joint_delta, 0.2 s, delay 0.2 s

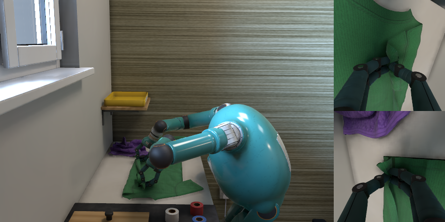R joints 80 51 -54 115 -137 89 62, 562 -115 29, 53 2 -85, -83 -20 -52, 0, tips 0 -7 144, 12 7 145, -12 8 145. L joints 87 72 -71 141 -129 89 103, 439 202 30, 46 9 -88, 86 18 47, 0, tips 0 6 143, 12 -6 145, -12 -7 145. Torso joints 399. Base. Camera 38 1616 702, 20 -96 -21, -98 -21 1

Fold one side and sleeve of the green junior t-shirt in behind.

R501501501503502503501512t500491502i500508502m500507501 L502500502503503503501516t500510502i500490502m500492501
